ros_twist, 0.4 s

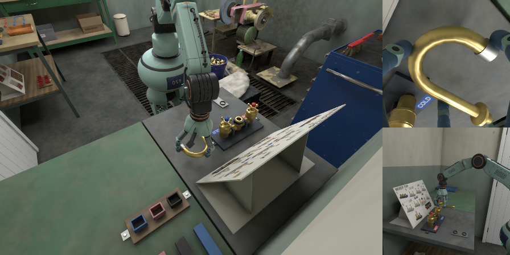R 588 -225 74, -5 -1 -100, -99 -13 5, 108, tips 0 -54 148, 60 29 148, -59 28 148. Base. Camera 919 -479 600, -57 39 -72, 57 82 0

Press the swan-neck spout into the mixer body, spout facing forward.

twist: {linear: {x: -0.011, y: 0.046, z: 0.124}, angular: {x: -0.02, y: 0.46, z: 1.42}}
gripper: {position: 0.093}
thumb: {thumb_x: 0.000, thumb_y: 0.000, thumb_z: 0.000}
index: {index_x: 0.000, index_y: 0.000, index_z: 0.000}
middle: {middle_x: 0.000, middle_y: 0.000, middle_z: 0.000}
cmd_vel: {linear: {x: 0.000, y: 0.000}, angular: {z: 0.000}}
